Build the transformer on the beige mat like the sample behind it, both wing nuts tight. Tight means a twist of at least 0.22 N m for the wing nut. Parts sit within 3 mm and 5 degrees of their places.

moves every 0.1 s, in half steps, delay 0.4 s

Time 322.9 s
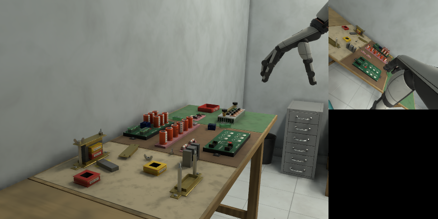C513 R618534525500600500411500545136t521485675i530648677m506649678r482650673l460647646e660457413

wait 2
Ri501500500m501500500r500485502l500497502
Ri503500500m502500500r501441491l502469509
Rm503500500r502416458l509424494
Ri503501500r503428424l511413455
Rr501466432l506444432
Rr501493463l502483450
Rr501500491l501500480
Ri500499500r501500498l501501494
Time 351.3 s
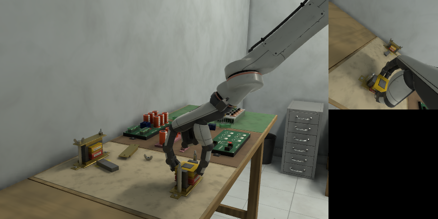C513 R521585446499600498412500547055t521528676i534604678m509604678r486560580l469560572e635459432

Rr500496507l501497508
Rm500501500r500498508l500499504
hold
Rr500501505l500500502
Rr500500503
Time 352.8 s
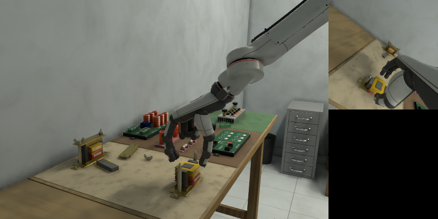C513 R521578446499600498412500547066t521523676i534610678m509610678r486557594l469556584e640457432

Rt500499501i499502501m500499500
Rt500491502i497511502m499487495
Rt500477502i493524502m498464471
Rt501472500i491531498m499455443
Rt501472497i492522497m500470443
Rt500482496i494514496m502487463
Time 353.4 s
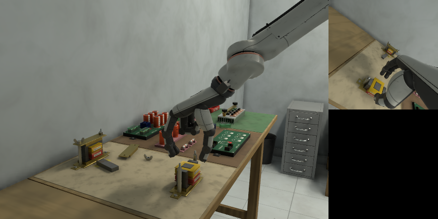C513 R521575446499600498412500547066t521523677i534611678m509610678r486557594l470555585e642457432

Rm501499484
Rm501499491
Rt500499500m500500494
hold
Rt500506502i500495502
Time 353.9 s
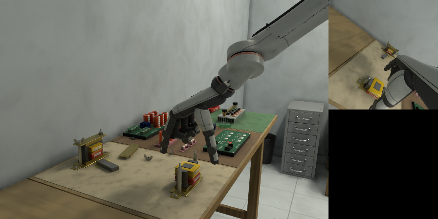C513 R521575446499600498412500547097t521486676i522646677m508562613r486557594l470555585e642457432

R498490501501498502500t500513502i500487502
R495480504501496502500t500511501i500483501
R483482510501488502500t500511500i500487500
R466494517501478502500t500509499i500490499
R454504521504472502500t500511500i500489500
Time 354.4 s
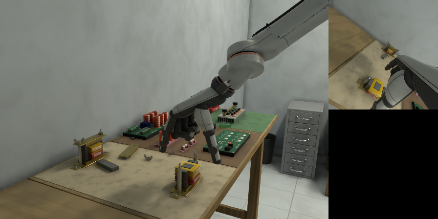C513 R521575446499600498412500547096t521487676i522646677m509562606r486557594l470555585e642457432

R454506521504472502500t500512500i500487500
R456506522504474505500t500513500i500486500
R458506523504474505500t500511500i500487500
R461508521502474503500t500510500i500490500
R460506519502474503500t500510500i500495500
